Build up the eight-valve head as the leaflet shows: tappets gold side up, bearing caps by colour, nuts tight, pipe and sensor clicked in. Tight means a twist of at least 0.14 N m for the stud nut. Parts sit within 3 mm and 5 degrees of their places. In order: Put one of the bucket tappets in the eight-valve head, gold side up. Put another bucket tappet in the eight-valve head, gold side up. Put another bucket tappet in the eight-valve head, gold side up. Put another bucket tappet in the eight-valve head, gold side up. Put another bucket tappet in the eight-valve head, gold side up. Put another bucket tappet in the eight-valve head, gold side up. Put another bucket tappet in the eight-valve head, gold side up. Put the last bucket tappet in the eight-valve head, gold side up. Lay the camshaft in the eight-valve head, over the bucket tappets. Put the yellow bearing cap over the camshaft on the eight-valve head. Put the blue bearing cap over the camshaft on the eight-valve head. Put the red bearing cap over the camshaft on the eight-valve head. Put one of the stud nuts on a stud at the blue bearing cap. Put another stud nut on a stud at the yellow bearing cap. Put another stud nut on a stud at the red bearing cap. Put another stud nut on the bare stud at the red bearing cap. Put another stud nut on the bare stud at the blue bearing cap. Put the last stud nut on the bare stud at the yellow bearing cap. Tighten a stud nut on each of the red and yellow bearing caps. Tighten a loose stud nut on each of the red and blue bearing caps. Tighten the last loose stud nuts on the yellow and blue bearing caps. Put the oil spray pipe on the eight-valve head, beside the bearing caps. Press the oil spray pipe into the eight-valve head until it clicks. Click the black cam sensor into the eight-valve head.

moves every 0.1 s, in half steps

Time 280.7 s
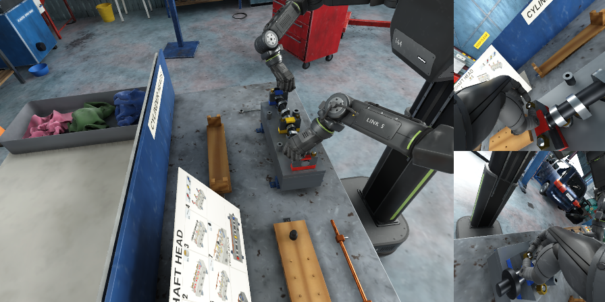C548 R548652465500600499568499427004t515527590i515551591m505536562r492534556l482533550e580584528 L542652375500600501598499518006t515474591i515447592m505464562r491466555l482468550e606592316

R504498501502516501500t502520487i504481487m500500497 L503498499499516502500t501488493i502515492m500500498r500500498l501499498
R502498501502566501500t503524484i505480485m500500497r500500497l501500498e529494536 L502500501498564499500t503479486i505522485m501500497
R502498501502606501500t503523485m500500497l501501498 L502500501498606499500t504476484i504521484r500500497
R502498501500632500500t503523485i504480486m500500497r500500498e563480568 L503500502500632500500t504478486i502519486m500500497l501500498e525450473
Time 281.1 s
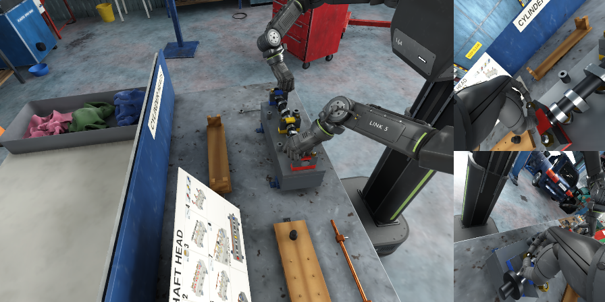C548 R548652465499600500547501412002t515528590i515549590m505536559r492534553l482533548e584583533 L542652375501600500600499493003t514473590i516451590m505463559r491466553l482467548e609589313

R501500503498638499500t503520488i504483489r500500498l500500498 L503500499502638501500r500500498
R501500503497632501500t502516491i503485492m500500497r500500498l500500498 L501500498503630502500t504480488i504519488m500500497r500500498l500500498
R503500502497622501500t501513493i502488494r500500498 L498500499502618504500t503484490i503517490r500500498l500500498
R506500502496616499500t500509495i502491496m500500498r500500498l500500498e537506527 L498500499502614504500t503488493i503514493m500500497r500500498
